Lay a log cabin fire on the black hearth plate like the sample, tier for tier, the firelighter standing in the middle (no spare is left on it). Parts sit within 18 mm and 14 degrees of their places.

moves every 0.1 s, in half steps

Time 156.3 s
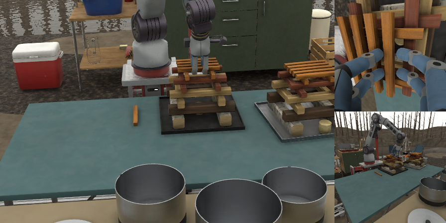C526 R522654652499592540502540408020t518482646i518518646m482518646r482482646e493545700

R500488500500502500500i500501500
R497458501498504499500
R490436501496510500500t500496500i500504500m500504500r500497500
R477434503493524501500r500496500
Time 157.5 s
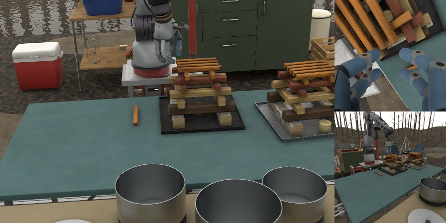C526 R496644655514596523451526417028t518478646i518522646m482522646r482477647e478537722

R441538508492536507500
R442540506492536507500
R443542507493536508500
R447544509493534508500
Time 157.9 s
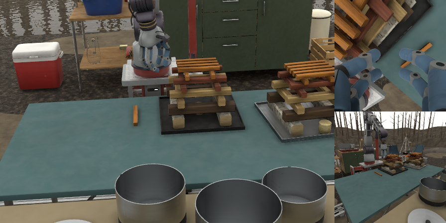C526 R483653656514598513429519432028t518478646i518522646m482522646r482477647e476536725

R448548507493534508500
R450550507495536509500
R455552507495536509500
R458554506494536510500
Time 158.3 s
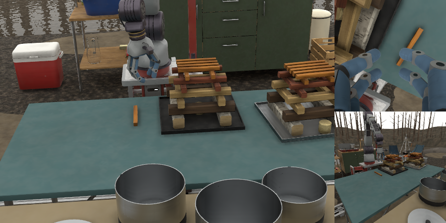C526 R473664658511599506413513453028t518478646i518522646m482522646r482477647e473537722

R460558505496536511500
R463560505497534510500
R468562505497536510500
R475564504497536510500
